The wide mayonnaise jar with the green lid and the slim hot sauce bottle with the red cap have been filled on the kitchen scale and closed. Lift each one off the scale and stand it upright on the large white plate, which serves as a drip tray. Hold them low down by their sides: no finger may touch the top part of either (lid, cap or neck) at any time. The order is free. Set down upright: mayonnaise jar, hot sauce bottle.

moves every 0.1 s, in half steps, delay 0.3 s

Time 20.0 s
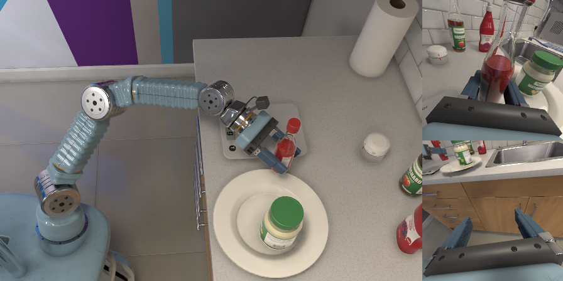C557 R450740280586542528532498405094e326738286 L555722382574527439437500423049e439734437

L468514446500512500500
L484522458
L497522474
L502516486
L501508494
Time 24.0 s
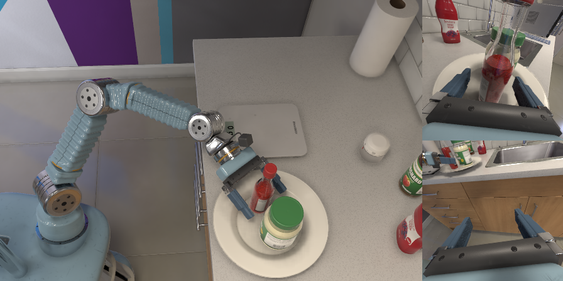C557 R450741280586542528531498405094e326738286 L542731363562528427424500435094e436733439

L449476559
L452476555e442490516
L454478549
L461480544
L466482536
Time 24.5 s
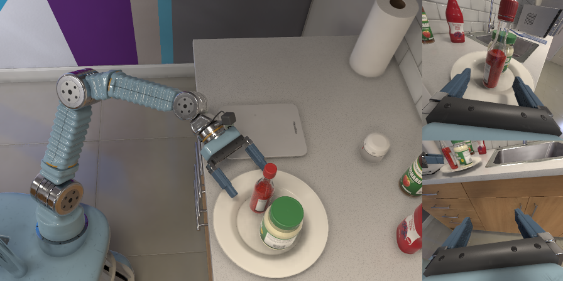C557 R450740280586542528532498405094e326738286 L532726375562527427424500435094e424729443

L473486529
L479490522
L489492513
hold
hold
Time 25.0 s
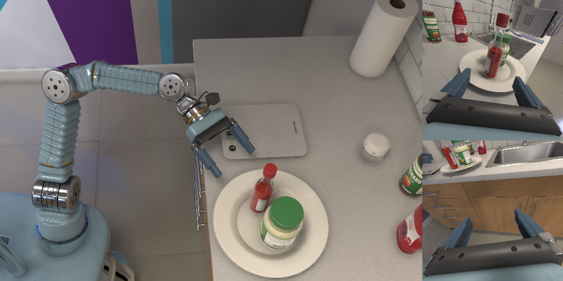C557 R450740280586542528532498405094e326738286 L524723384562527427424500435094e413729446

hold
hold
hold
L498498498
hold
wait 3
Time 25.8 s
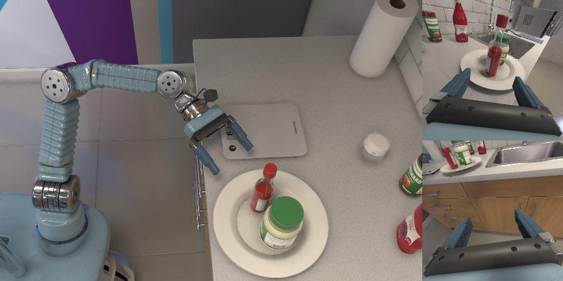C557 R450740280586542528531498405094e326738286 L523722386562528427424500435094e412729447

hold
hold
hold
hold
hold
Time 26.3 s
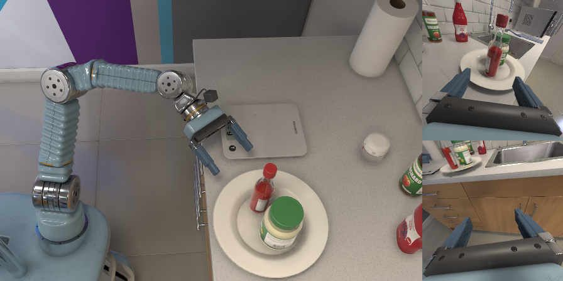C557 R450740280586542528531498405094e326738286 L523722385562528427424500435094e412729447

hold
hold
hold
hold
hold
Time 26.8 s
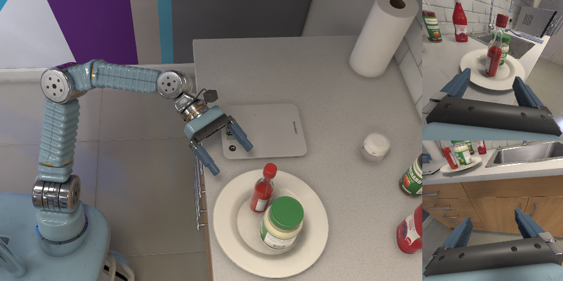C557 R450740280586542528531498405094e326738286 L523722385562528427424500435094e412729447

done
